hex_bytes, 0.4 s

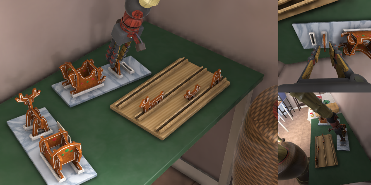R -45 914 1332, -24 92 31, -80 -1 -60, 32. Camera 997, 2 63 78, 100 -4 0

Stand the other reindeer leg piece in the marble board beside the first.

8396F359F8A47E7974C2D
